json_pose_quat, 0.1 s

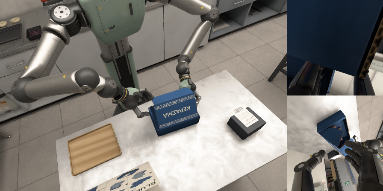R 506 -109 224, 14 54 -83, -82 54 21, 51, tips 0 -35 145, 23 34 147, 0 34 147, -23 34 147. L 572 117 107, 88 -43 -19, 41 90 -17, 0, tips 0 15 143, 23 1 144, 0 0 145, -23 -2 145. Base. Camera 896 -281 867, -56 24 -80, 52 85 -11
{"right": {"position": [0.506, -0.109, 0.224], "rotation": [0.195, -0.427, 0.855, 0.221], "gripper": 0.051, "thumb": [0.000, -0.035, 0.145], "index": [0.023, 0.034, 0.147], "middle": [0.000, 0.034, 0.147], "ring": [-0.023, 0.034, 0.147]}, "left": {"position": [0.572, 0.117, 0.107], "rotation": [0.605, 0.109, 0.763, -0.198], "gripper": 0.000, "thumb": [0.000, 0.015, 0.143], "index": [0.023, 0.001, 0.144], "middle": [0.000, 0.000, 0.145], "ring": [-0.023, -0.002, 0.145]}, "base": [0.000, 0.000, 0.000]}

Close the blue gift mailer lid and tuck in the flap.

{"right": {"position": [0.512, -0.069, 0.238], "rotation": [0.156, -0.483, 0.825, 0.247], "gripper": 0.057, "thumb": [0.000, -0.039, 0.145], "index": [0.023, 0.038, 0.147], "middle": [0.000, 0.038, 0.147], "ring": [-0.023, 0.037, 0.147]}, "left": {"position": [0.572, 0.116, 0.104], "rotation": [0.602, 0.109, 0.765, -0.200], "thumb": [0.000, -0.001, 0.137], "index": [0.023, 0.010, 0.139], "middle": [0.000, 0.012, 0.138], "ring": [-0.023, 0.006, 0.141]}}
